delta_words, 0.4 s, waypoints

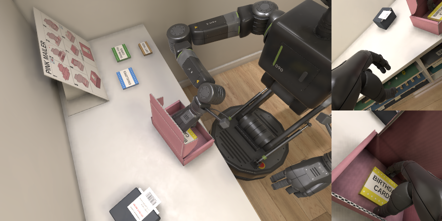R 32 760 337, -8 99 11, -82 0 -57, 84, tips 15 -3 124, 24 96 125, 6 96 125, -10 40 65, -22 40 58. L 321 637 128, 0 100 0, 94 0 34, 43, tips 15 -18 124, 23 -76 125, 7 -76 125, -10 -40 66, -22 -39 59. Base. Camera 781, -4 86 50, 100 5 0

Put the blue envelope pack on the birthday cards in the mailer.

R up 50 close 1t500500500i500500500m500500500r500500501l501499502 L right 0 tipaway 1 open 1t500500500i500500500m500500500l500500500 B499500500
